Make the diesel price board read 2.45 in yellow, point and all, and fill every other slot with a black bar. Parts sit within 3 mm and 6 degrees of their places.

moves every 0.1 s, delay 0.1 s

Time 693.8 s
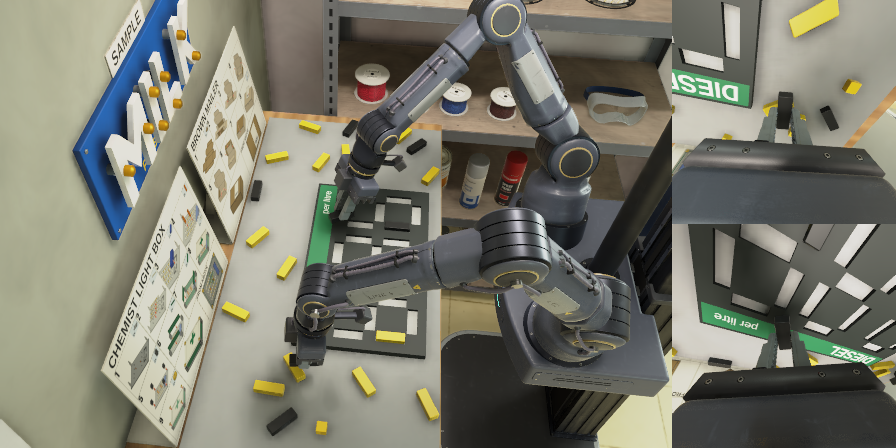C550 R505764472468594489534500406019e578660510 L486765389486599500502500400019e561663379

R538499457499516500500 L529500527500505500500
R538499458500516500500 L529501527500505500500
R536501460500515500500 L528503525500504499500
R534505462500515499500 L526506523500505499500
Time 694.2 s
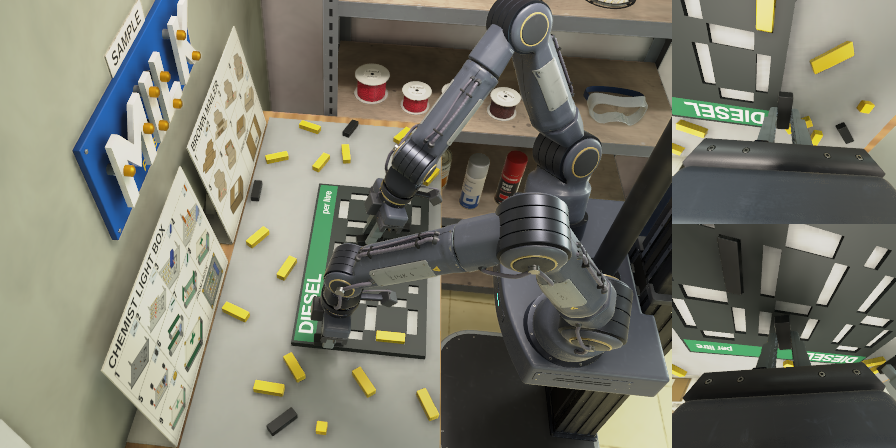C550 R520764455466594496512500401019e584655493 L498765400486599501495500400019e566659381

R527510470500516500500e504500464 L519511517500505500500
R518513480500515500500e501503468 L512514510500504500500
R510514490499510500500e498504477 L506512505
R504511496e496504487 L502508502
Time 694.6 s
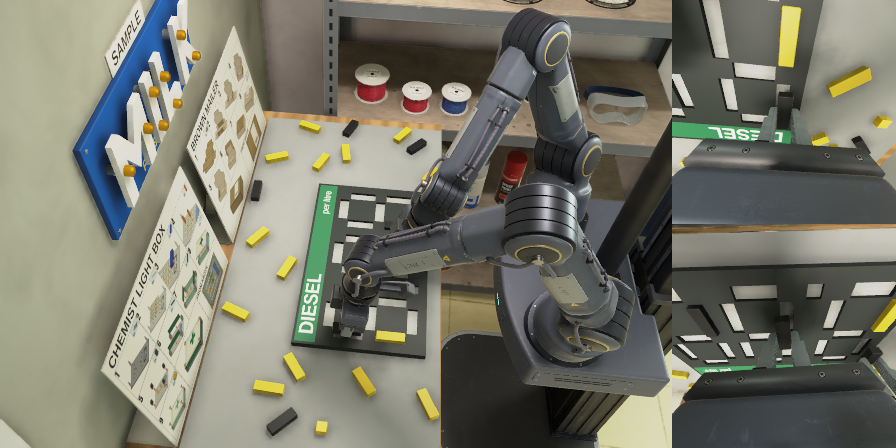C550 R530769444466594504491501400019e585655479 L505770406486599501489500401019e566659383

R502506500e496503495 L501504501
R501502501e498502499
R501500501500500500500e499501500
Re499501500
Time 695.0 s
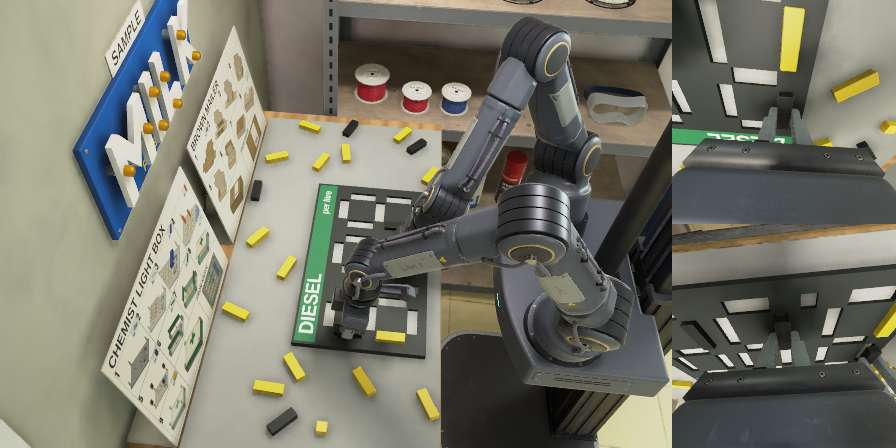C550 R530771444466594503489500401019e585656478 L505772407486599502489500401019e565660384

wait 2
R501500501500501500500 L501500501
R501501501 L501502501
R501503501 L501504501
R501504500 L501504500
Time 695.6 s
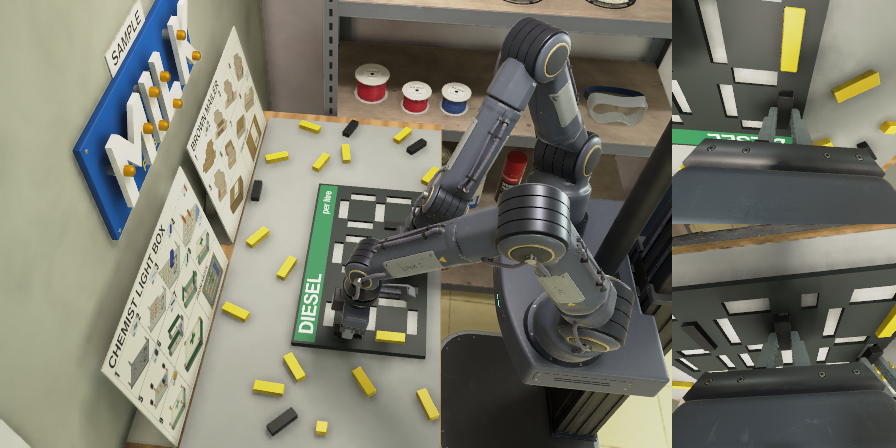C550 R530772444466594504488500401019e584656477 L505772407486599502489500401019e565660384

R501505500 L501505500
R501506500 L501506500
R502508501 L501508500
R502509501 L501509500
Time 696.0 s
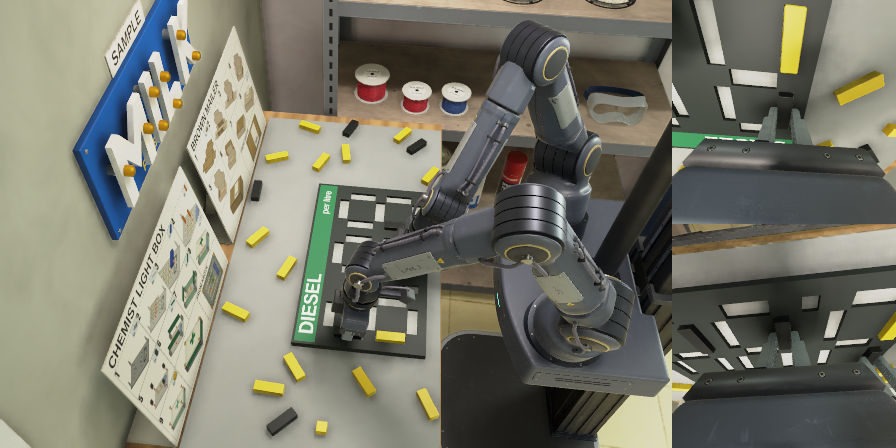C550 R530774444466594504488500401019e584657475 L505775407486599502489500401019e563661384

hold
R502507500 L501507500
hold
hold
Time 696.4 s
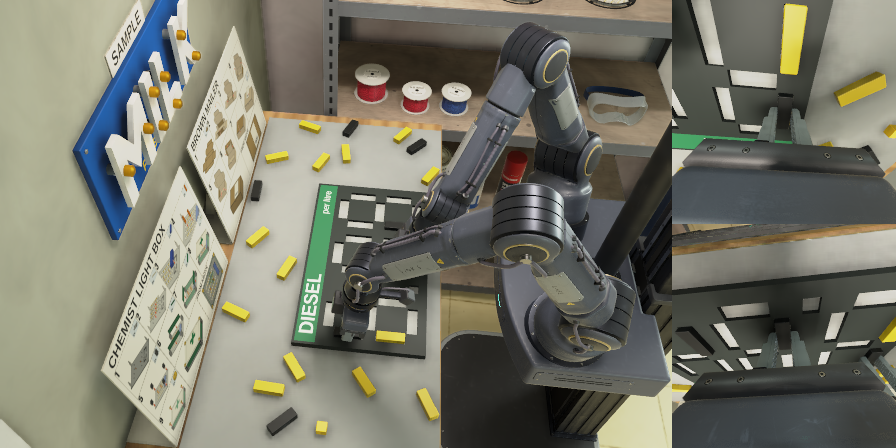C550 R530774444466594504488500401019e583657475 L505775407486599502489500401019e563661384

R501503500500500500510 L501503500500500500510
R501501500500500500509 L501500500500500500509
R501500500
L501499500
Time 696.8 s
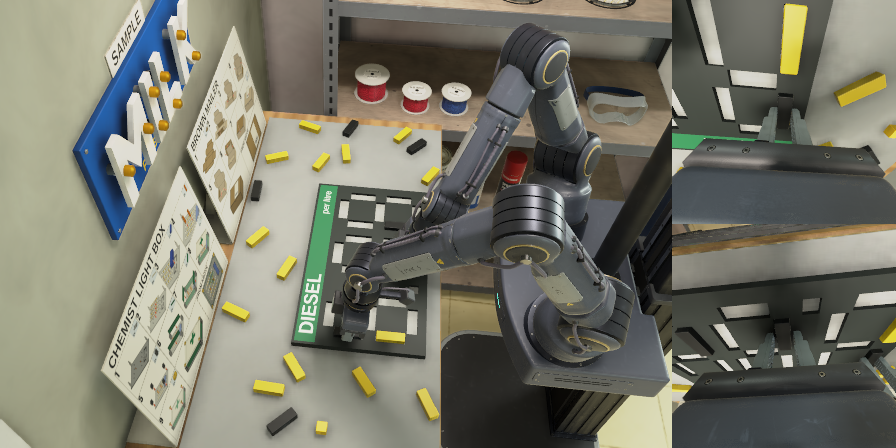C550 R530775444466594504488500401029e584657475 L504775407486599502489500401029e564661384

R501498500
R502496500 L502497501
R501490501500499500500 L501494501
R500483504500496499504 L500489500
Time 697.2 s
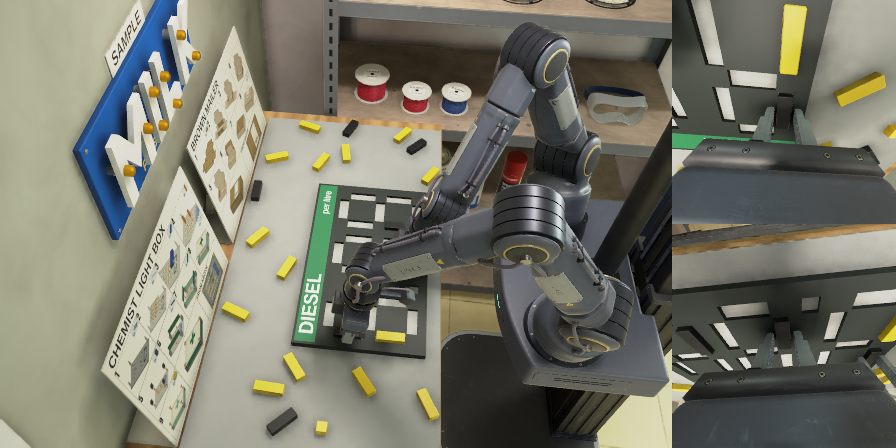C550 R530773444466594504489500401028e584656476 L505774407486599502489500401028e564660384

R494480515500491497500 L498484498
R488482529500486496500 L494482495500501499504
R482488542500483495500 L487485490500501498500
R479494550500482495500 L480488486500501498500
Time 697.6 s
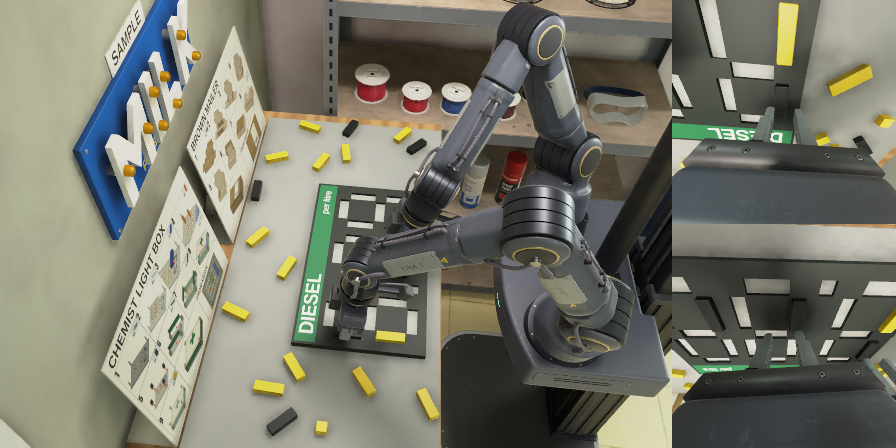C550 R525766454470596499506500400032e583655493 L502767404487599502488500401032e566659382

R477498553500482495500 L477493483499501498500
R477499553501483495500 L477496482499500498500
R477500553502483495500 L477498482500500498500
R478500553502482495500 L477499482500501498500
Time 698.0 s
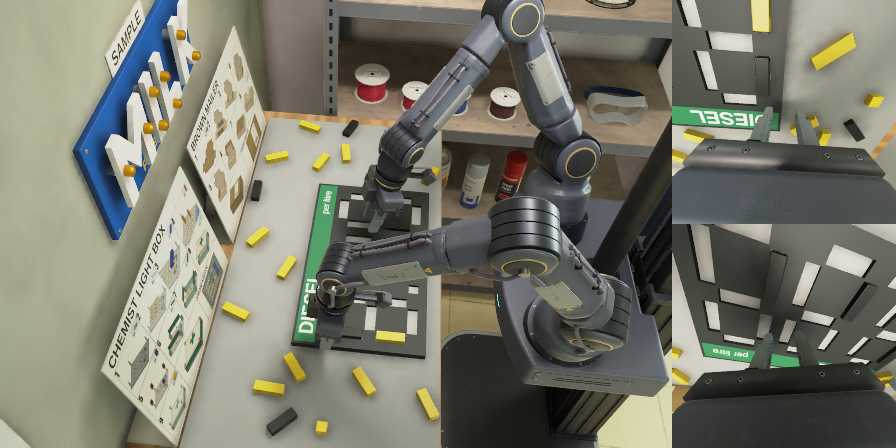C550 R515765476479598493531500405032e580660512 L492766397491600501487500401032e561664380

R478500552502482495500 L477500482499501498500
R477500554503482495500 L476500481499501498500
R477500553503483496500 L476499482500501498500
R478500552503483496500 L476499481500501498500
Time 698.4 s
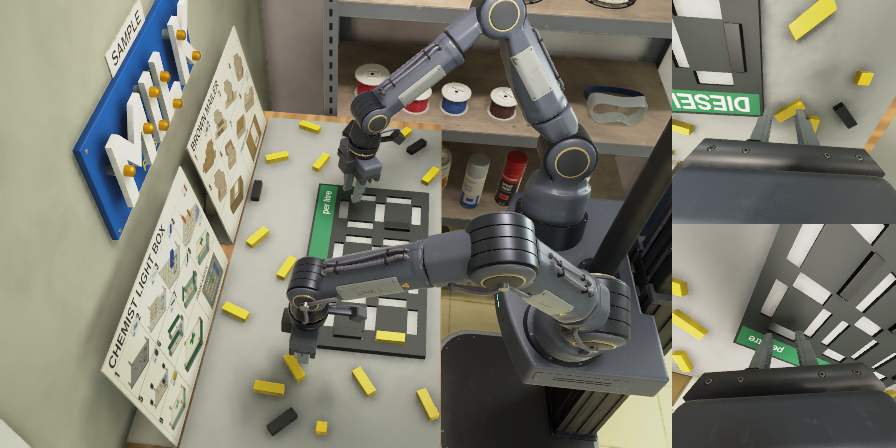C550 R505766498488599492553500415032e576667524 L481766389494600501486500401032e554670378

R478499552503483496500 L477500482499501498500
R477500553504482496500 L477502482499500498500
R479501550504482497500 L478505484500500498500
R480504546504482497500 L480507484500501498500
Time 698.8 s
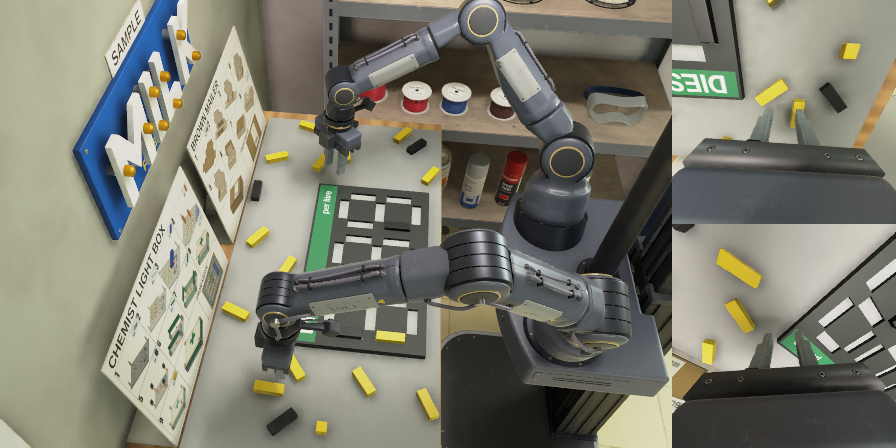C550 R494766522496600495575500434032e570676531 L470767381498600501485500401032e546679377

R484508537504483497500 L486510488500501498500
R489512526504484498500 L492511493
R495512515504488499500 L497510497
R498511506503493499500 L500507499499500500500
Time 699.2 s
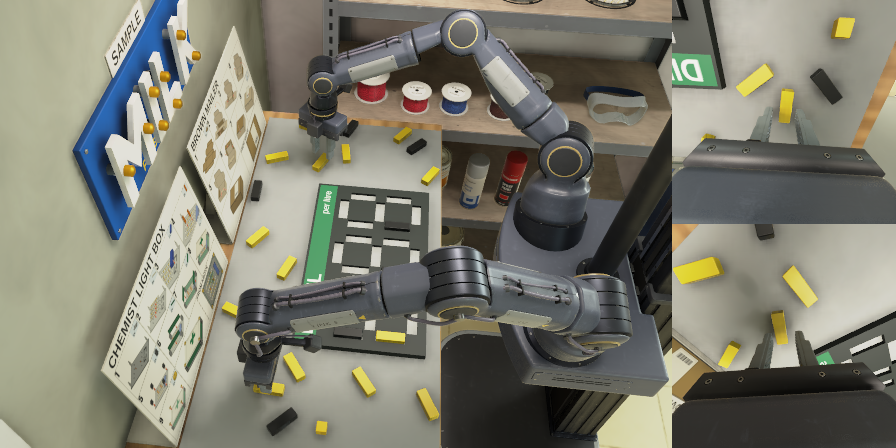C550 R490770531500600499586500449032e564685533 L467771378500600501484500401032e541685376

R500506500
hold
L501499500
hold
R501500500 L501500500
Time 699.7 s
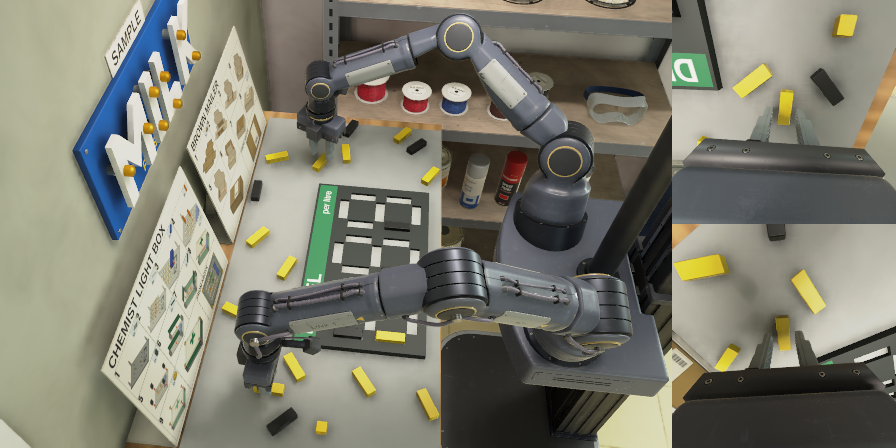C550 R490772531500600500587500451032e563686533 L467772378500600500484500401032e541686377

R500504499 L501505499
R499508498499501501500e497508504 L501509499501501500500
R499510498 L500511499
R501509500 L500509500
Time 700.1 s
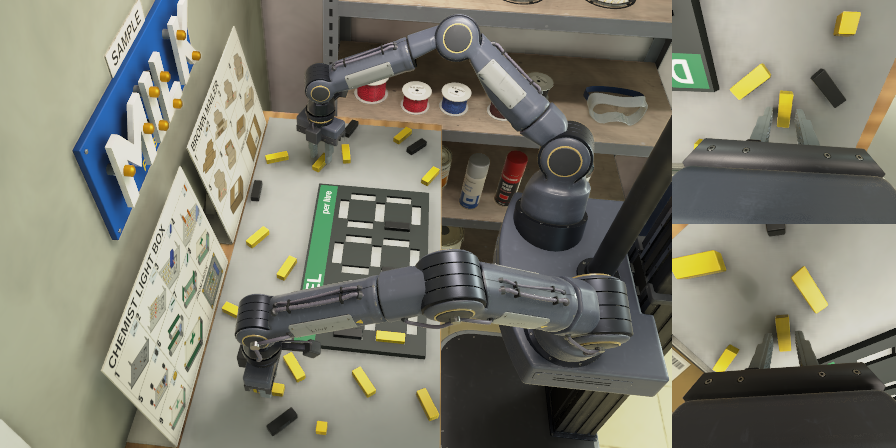C550 R489775531500600499587500450032e563688534 L467776378500600501483500401032e540687376

R501506500 L501506500
R501503500 L502503499
hold
L501500499
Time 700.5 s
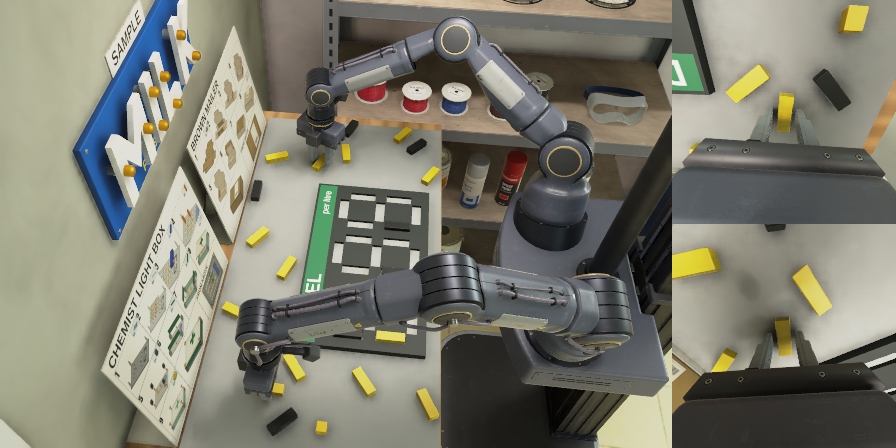C550 R489777531500600500587500450032e562688534 L467777378500600501483500401032e540688376

R501500500500500500478 L501499500500500500478
hold
hold
hold
hold
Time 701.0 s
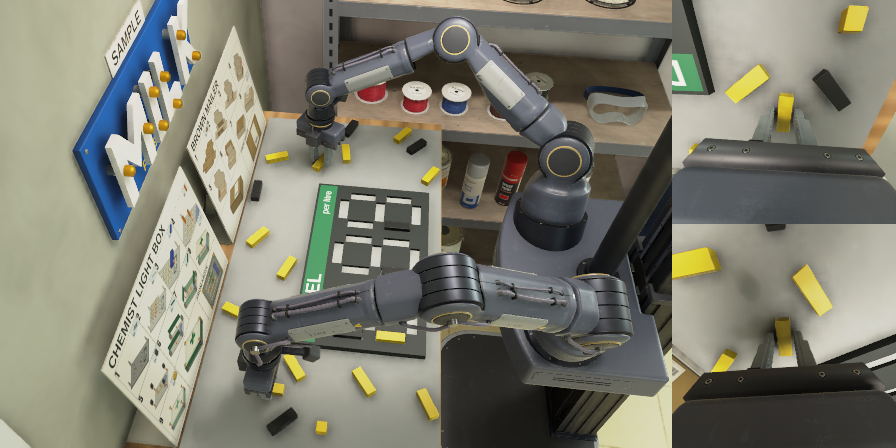C550 R489777531500600499587500450019e562689534 L467777378500600500483500401019e540688376

hold
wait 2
R501494499 L501491500
R502488499 L502482502
R503481497500498500500 L507474509500499500500
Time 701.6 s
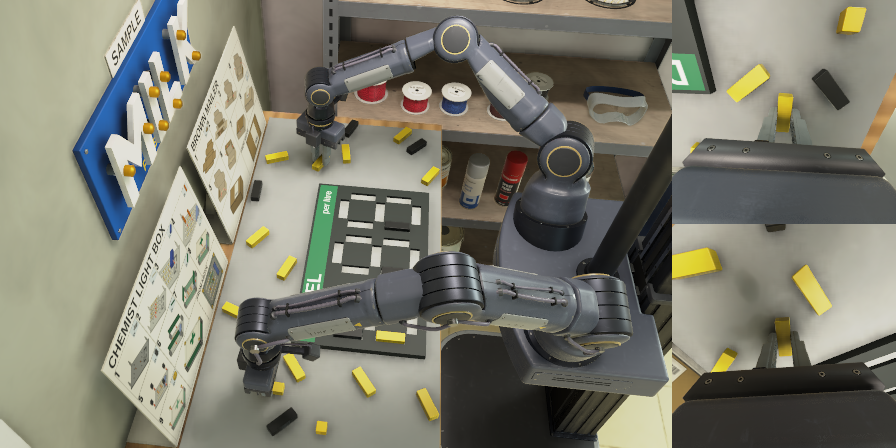C550 R489775531500600500587500450019e563687534 L467774378500600500483500401019e541687376

R504478493500495500500 L514472520
R506478485500493500500 L522477533500499500500
R509482477500492500500 L528487542500499500500
R510488472500492500500 L531495547
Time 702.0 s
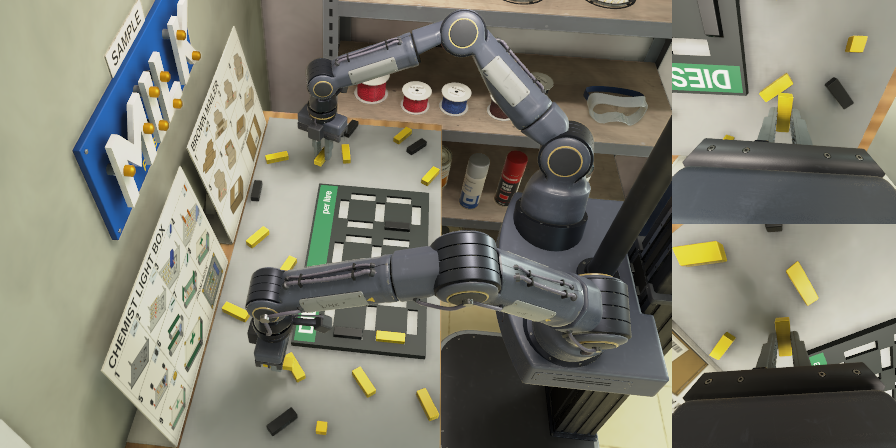C550 R491767525500600499591500458019e566682532 L474765390500600500485500401019e547677381

R511493469500493500500 L532498549500499500500
R512496468500493500500 L532499549
R512498468500492500500 L532499548
R512499468500492500500 L531499547501499500500
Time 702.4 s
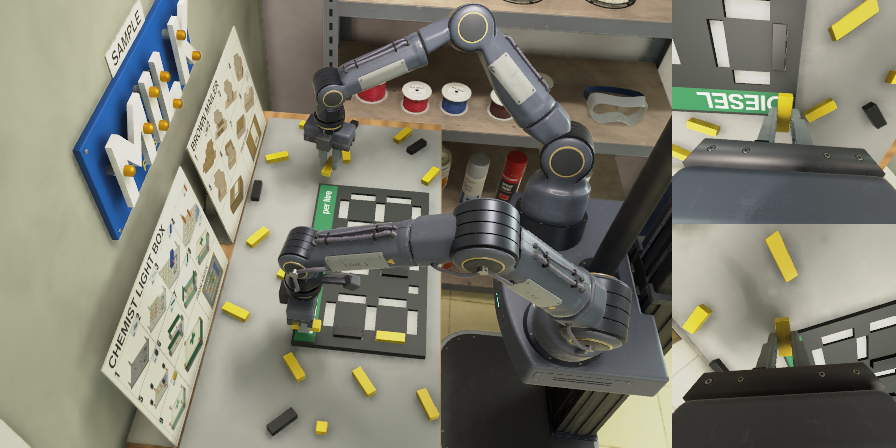C550 R496765511500600500595500469019e568678529 L489765413499600500486500401019e553669388

R512500467500492500500 L532500548
R512500468500493500500 L531500548500499500500
R511501468500493500500 L531500548
R511504471500492500500 L530501545500499500500
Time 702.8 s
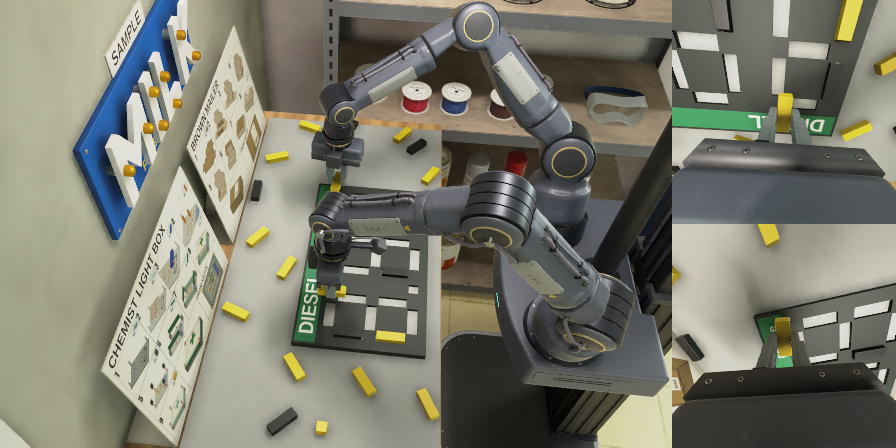C550 R501766498500600500598500479019e568675525 L501765433499600500487500401019e558665397

R510508473500492500500 L528504542
R508511480499494500500 L522509533501499500500
R505512487499495500500 L516514524
R502511494 L509514512
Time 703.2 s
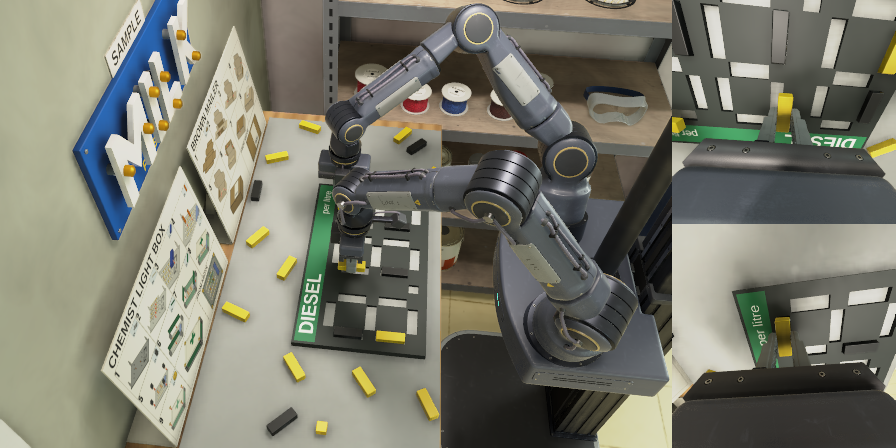C550 R503770491500600499599500487019e566675523 L509769445499600500489500401019e559665405

R501508498 L504511504
L501506500
L501502499
hold
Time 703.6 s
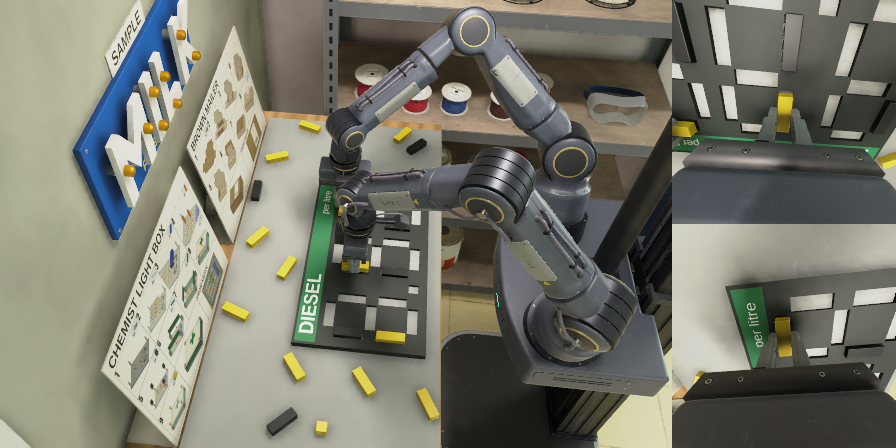C550 R503772490500600499599500488019e565676522 L509772446499600501489501401019e558666407

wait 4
R500500499
hold
hold
hold
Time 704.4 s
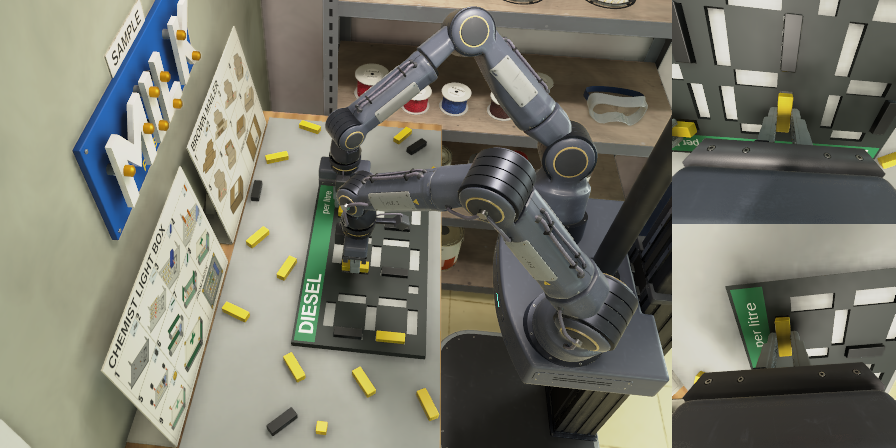C550 R503772490500600499599500488019e565676522 L509772446499600501489501401019e558666406

R501499500501499500500 L501501499
R501501500 L501502499500499500500
R501503500 L501504499
R501504500 L501504500
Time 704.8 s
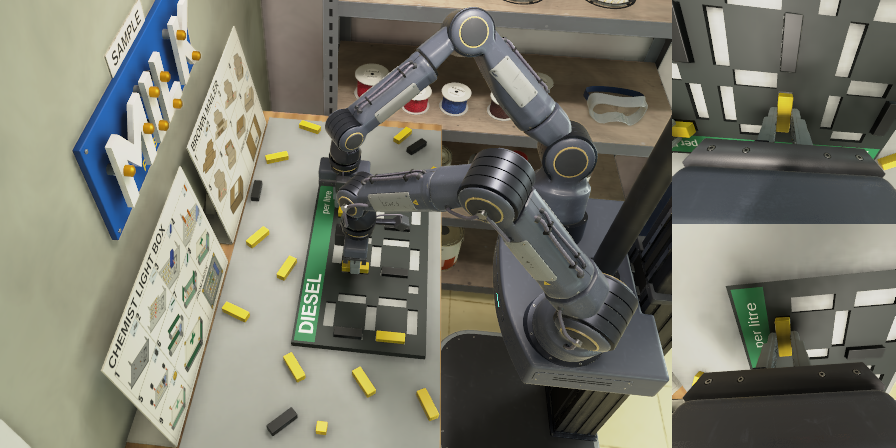C550 R503773490500600500599500489019e565677522 L509774446500600501490501401019e558666407

R501505500 L501505500
R502506499 L501506500
R501508499 L501508499
R501509500 L501510499
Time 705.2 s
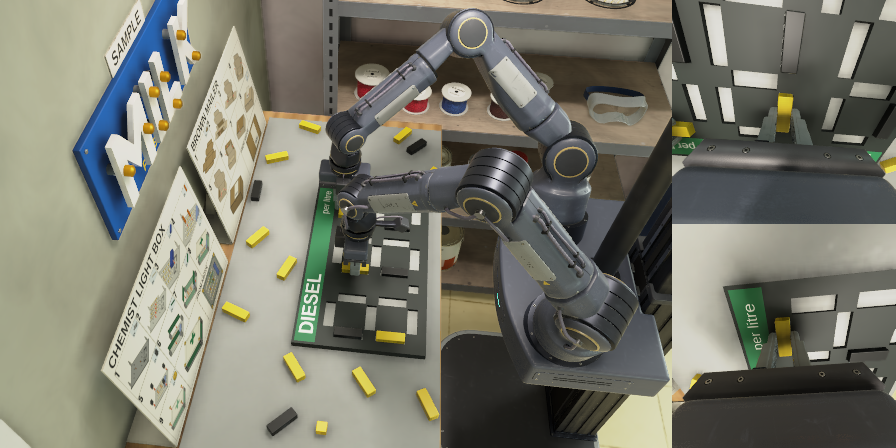C550 R503775490500600500599500489019e564677522 L509775446499600501490501401019e557667407

R501508500
hold
hold
R501503499500500500510 L501504500500500500510
R501501499500500500509 L501501500500500500509
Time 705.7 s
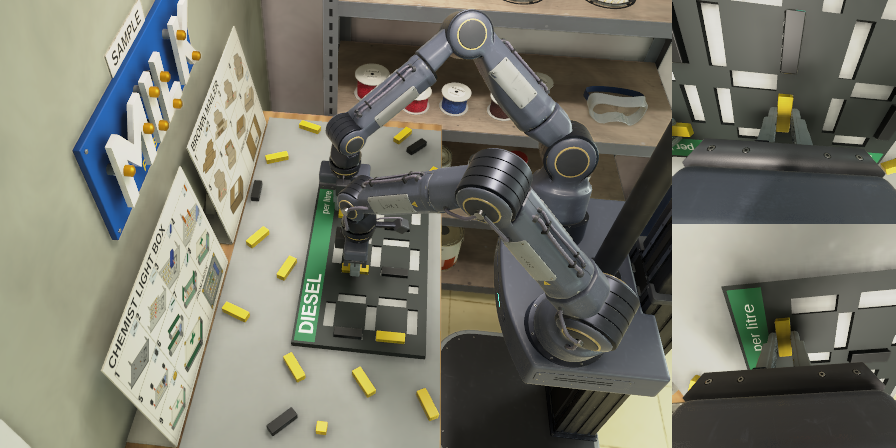C550 R503775490500600500599500489019e564678522 L509775446499600501490500401019e557667408

R501500499 L501500500
hold
R501499499 L501498499
R501497500 L501496499
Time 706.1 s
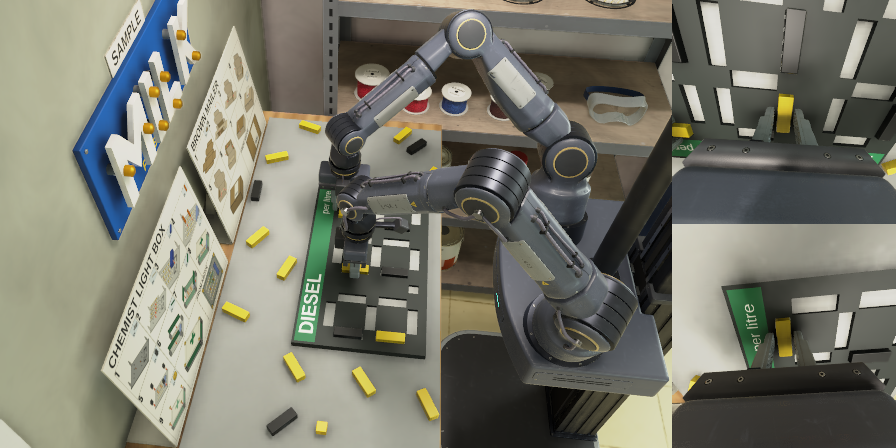C550 R503775490500600500599500489028e564678522 L509775446499600501489500401028e557667407

R501490500500501501500 L501490499500500501500
R501482503500502500504 L499483499500501501504
R503478514500504500500 L488479495500504502500
R504479529500506500500e515493515 L475479489501506503500
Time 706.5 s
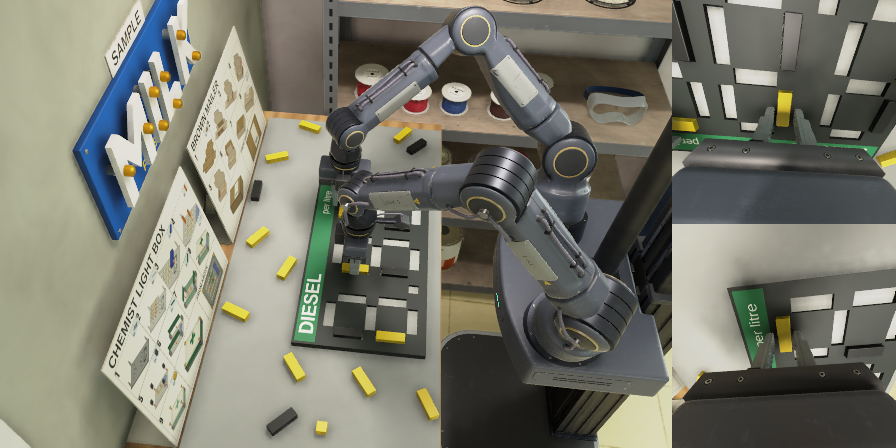C550 R503769493500600500599500486031e567675523 L507770446498600501487500401028e559665406

R504486545500507500500 L462485484501507504500
R505493553500507500500 L455493481500507504500
R505497557501507500500 L451498480500507504500
R506498559501507500500 L449499478501507504500
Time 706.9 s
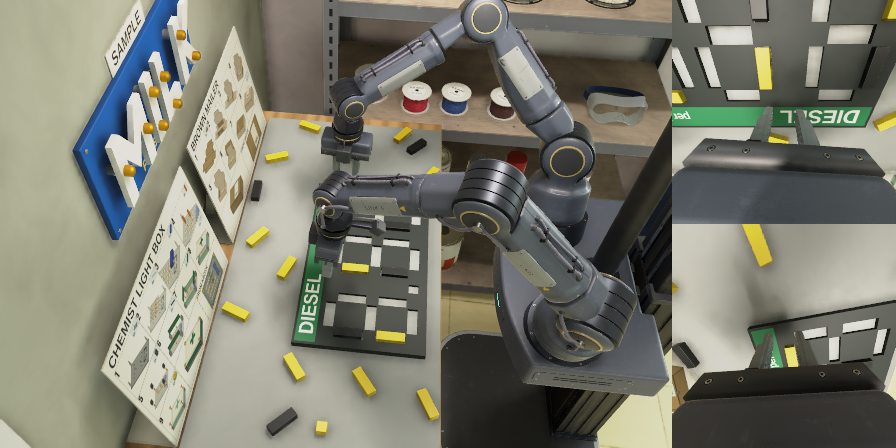C550 R505766513499600500597501476032e574673531 L490766439493600502477500403032e553669402

R506499558500507500500 L450499479501507504500
R506500557500506500500 L451500479501507504500
R506499558500507500500 L451500480501507504500
R505500557500507500500 L451500479501507504500
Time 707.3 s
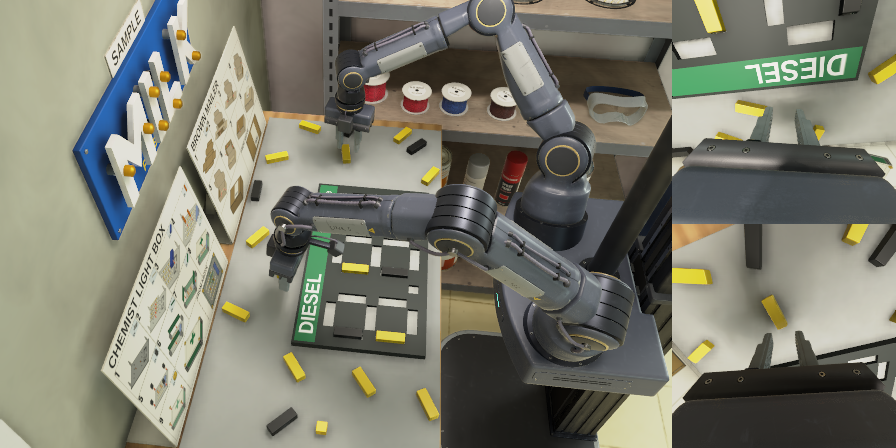C550 R507766538500600500594500467032e579675539 L468766430488599504467500406032e543680398

R505501554501507500500 L452501481502507504500
R505503550501507500500 L456503482502506504500
R504507540500507500500 L465507484501506504500
R504512531500506500500 L473510488501507504500
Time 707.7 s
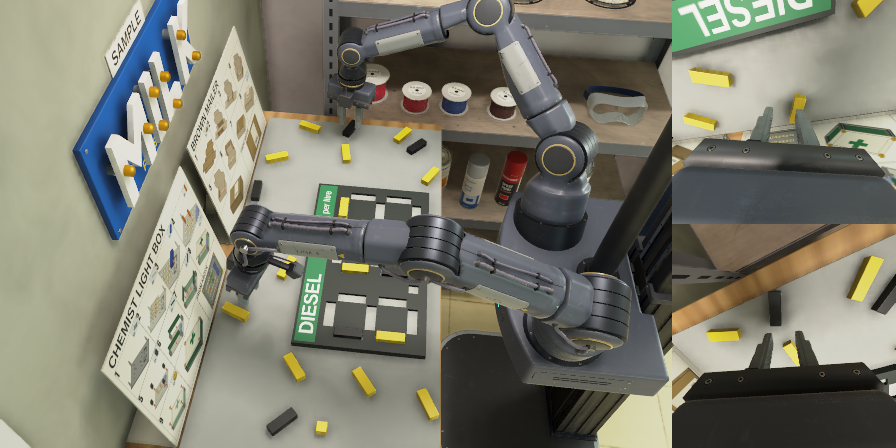C550 R508767559500600500590500457032e580679544 L450767422484598508458500409032e535696397

R503513516500505500500 L485511494501505503500
R501511505 L495510497501502502500
R501506500 L500505499
hold
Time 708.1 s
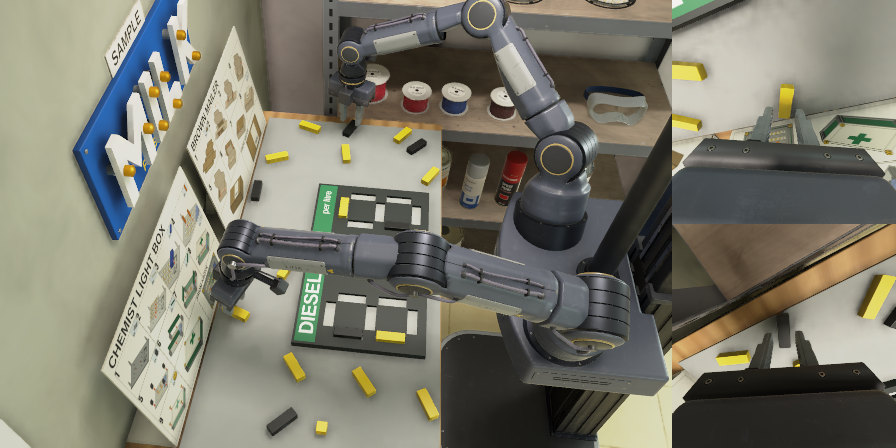C550 R509772563500600500588500453032e579682546 L446772421482598509454500411032e532701397

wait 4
L502499498
hold
hold
hold
